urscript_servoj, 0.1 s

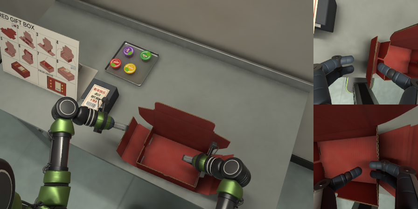R joints -1 -4 92 54 -84 81, 462 -91 63, 15 24 -96, 7 -97 -23, 15, tips 0 -16 129, 12 15 131, -12 15 131. L joints 24 -9 108 58 -98 76, 451 236 138, 31 -23 -92, 9 -96 27, 48, tips 0 33 129, 12 -32 131, -12 -31 130. Torso joints 763. Base. Camera 145 -101 1147, 40 21 -89, 42 -91 -2
servoj([-0.0206, -0.0699, 1.6117, 0.9434, -1.4608, 1.4090]) # right
rq_move(225) # right
set_thumb([0.000, -0.016, 0.129]) # right
set_index([0.012, 0.015, 0.131]) # right
set_middle([-0.012, 0.015, 0.131]) # right
servoj([0.4259, -0.1515, 1.8782, 1.0208, -1.7141, 1.3306]) # left
rq_move(159) # left
set_thumb([0.000, 0.033, 0.129]) # left
set_index([0.012, -0.032, 0.131]) # left
set_middle([-0.012, -0.031, 0.130]) # left
set_torso([0.763])
set_base([0.000, 0.000, 0.0000])

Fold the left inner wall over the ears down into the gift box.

servoj([-0.0164, -0.0685, 1.5865, 0.9553, -1.4541, 1.3915]) # right
rq_move(214) # right
set_thumb([0.000, -0.017, 0.129]) # right
set_index([0.012, 0.018, 0.133]) # right
set_middle([-0.012, 0.023, 0.135]) # right
servoj([0.5592, -0.1078, 1.6564, 1.1260, -1.7277, 1.1735]) # left
rq_move(158) # left
set_thumb([0.000, 0.032, 0.129]) # left
set_middle([-0.012, -0.032, 0.131]) # left
set_base([0.000, 0.000, -0.0001])
